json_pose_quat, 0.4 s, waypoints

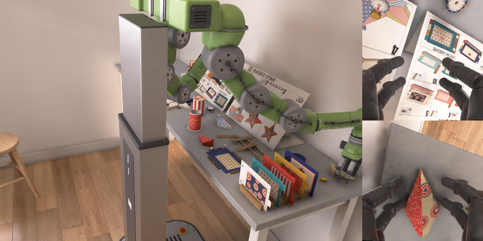R 633 -346 20, 0 0 -100, -94 -34 1, 55, tips 18 -35 146, 18 36 147, -18 36 147, -18 -36 147. L 495 382 184, 52 23 -82, -45 89 -4, 56, tips 18 36 147, 18 -36 147, -18 -35 147, -18 36 147. Base. Camera -443 -1027 763, 39 81 -44, 91 -41 4
{"right": {"position": [0.633, -0.346, 0.020], "rotation": [0.003, 0.818, -0.576, -0.001], "gripper": 0.055, "thumb": [0.018, -0.035, 0.146], "index": [0.018, 0.036, 0.147], "middle": [-0.018, 0.036, 0.147], "ring": [-0.018, -0.036, 0.147]}, "left": {"position": [0.495, 0.382, 0.184], "rotation": [0.293, -0.226, 0.928, 0.050], "gripper": 0.056, "thumb": [0.018, 0.036, 0.147], "index": [0.018, -0.036, 0.147], "middle": [-0.018, -0.035, 0.147], "ring": [-0.018, 0.036, 0.147]}, "base": [0.000, 0.000, 0.000]}

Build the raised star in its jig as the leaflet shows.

{"right": {"position": [0.633, -0.347, 0.016], "rotation": [0.003, 0.818, -0.575, 0.001], "gripper": 0.056, "thumb": [0.018, -0.036, 0.146]}}
